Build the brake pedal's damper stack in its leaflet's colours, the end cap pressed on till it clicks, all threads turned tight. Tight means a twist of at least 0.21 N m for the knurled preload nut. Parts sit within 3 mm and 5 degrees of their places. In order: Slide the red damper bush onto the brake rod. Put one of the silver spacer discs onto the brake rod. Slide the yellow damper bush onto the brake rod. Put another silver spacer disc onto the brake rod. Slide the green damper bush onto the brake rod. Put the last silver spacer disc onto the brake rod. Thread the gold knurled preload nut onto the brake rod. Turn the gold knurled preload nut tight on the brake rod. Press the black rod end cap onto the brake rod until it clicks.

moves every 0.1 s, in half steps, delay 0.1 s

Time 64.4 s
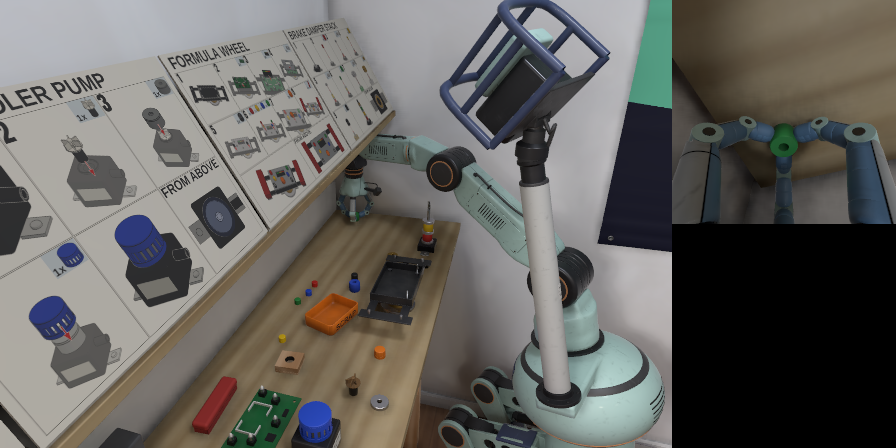C526 R510671616500600500407500462023t500480632i517510631m484509632e572610554

Ri494497497
hold
hold
R500492500500500515500
R502486499502500532500
R506480499506500537500
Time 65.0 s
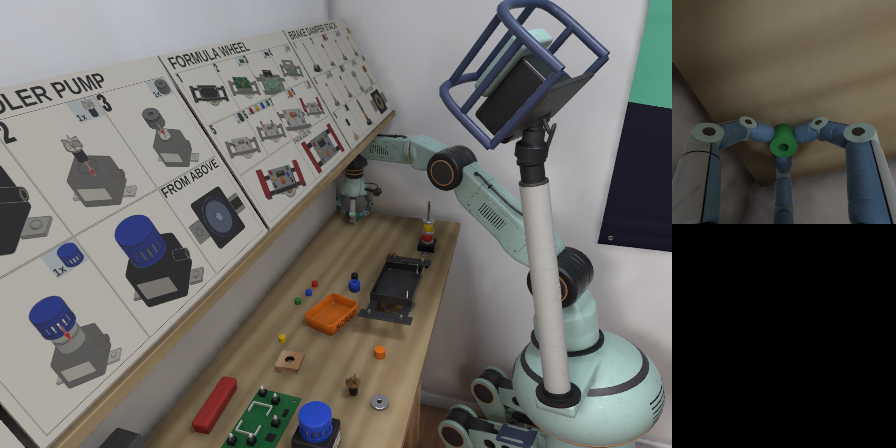C526 R509671616492600500408493462023t500480632i517510632m484509632e576603552

R506480499508500536500
R507478497510500537500
R510474493512500536500
R518464485519498531500
R529456476522496525500
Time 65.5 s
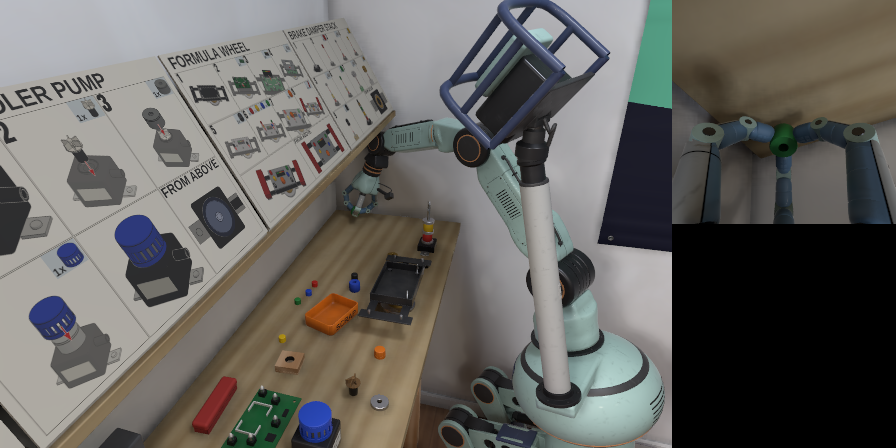C526 R510664615459591509415466459023t500480632i517510632m484509632e591586541

R548452456518490511500
R563450440514486496500
R566450433508484483500
R565452431500482476500
R565454431498482472500
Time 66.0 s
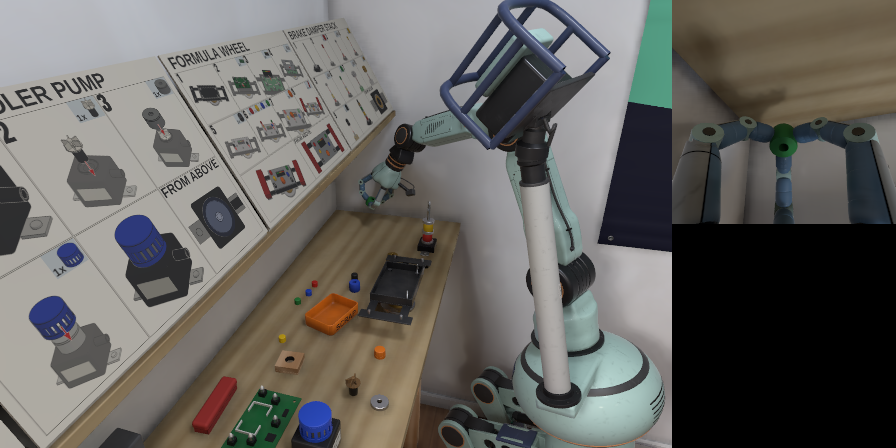C526 R525651601456589516421471446023t500480632i517510632m484509632e605573523

R565452431497482470500
R564448429495480469500
R563450432493480470500
R564452433493480470500
R563450432494480472500
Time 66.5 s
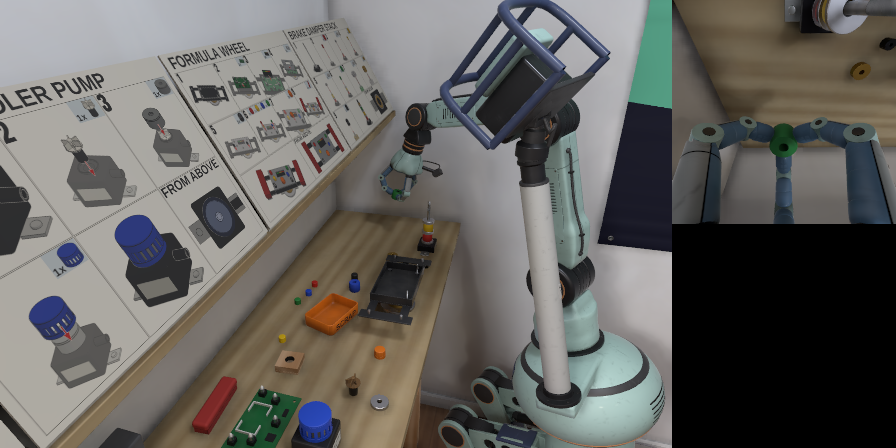C526 R543638582478597508427489433023t500480632i517510632m484509632e615569510

R561452432492482473500
R559458438493482475500
R548468452493486479500
R536476464493490484500
R519486480495494489500
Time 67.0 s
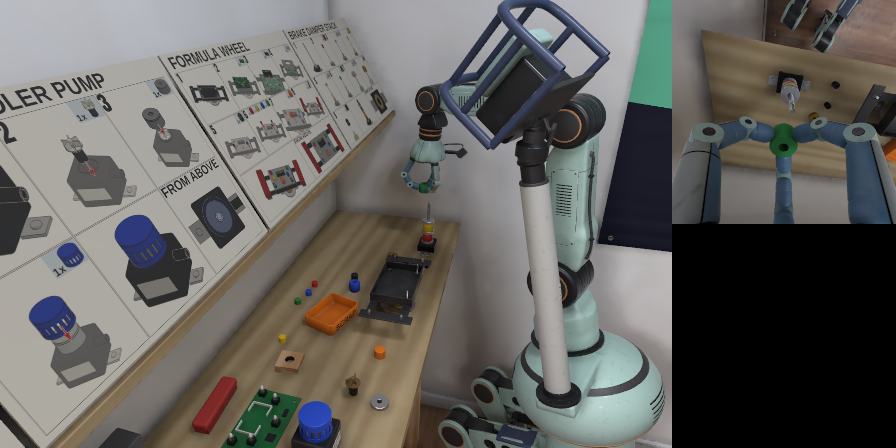C526 R559628565497600501437499422023t500480632i517510632m484509632e623568503

R507496492
R502500499
hold
R501502502
R499516503
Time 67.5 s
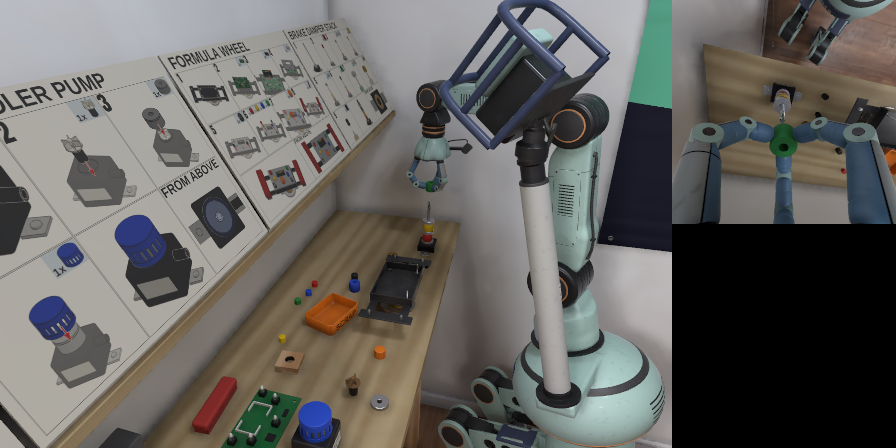C526 R561627564500600500438500421023t500480632i517510632m484509632e623568503

R498530501
R498530501
R500522500
R500518500
R500516500
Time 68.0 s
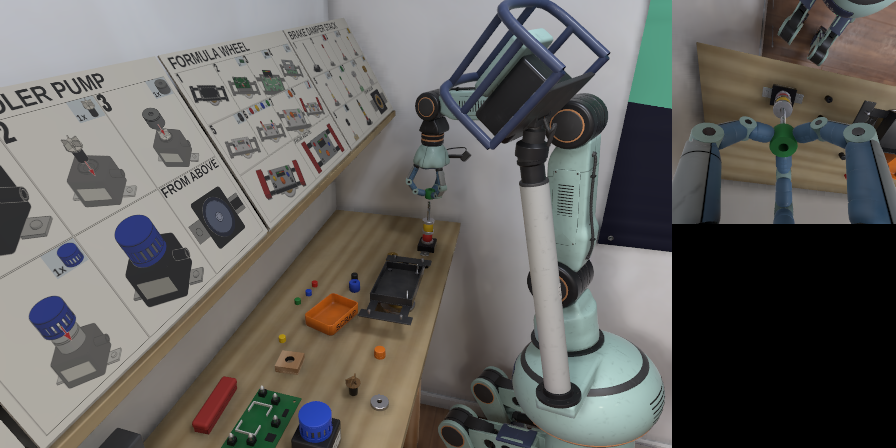C526 R560633564500600499438500421023t500480632i517510632m484509632e623568504

R500514500
R500510500
R500506500
hold
Ri495496496m506496496
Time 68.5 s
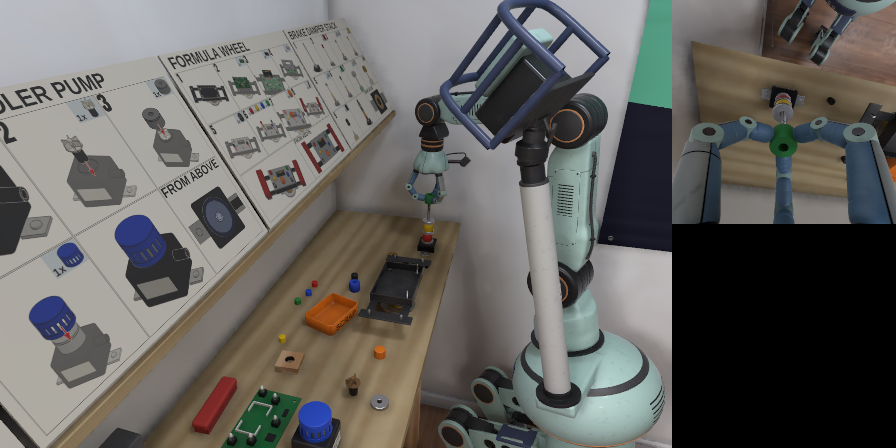C526 R560636564500600499438500421023t500480632i517510632m484509632e623568504

hold
R502502499
R502514499
R500524500
R500530500
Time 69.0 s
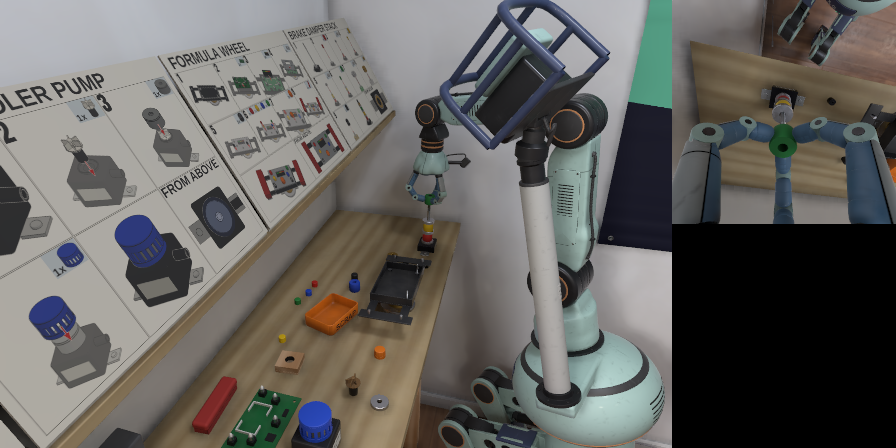C526 R560638564500600500438500421023t500480632i517509631m484508631e623568504

R502528499
R504516500
R504506500
R501504502
R499504503
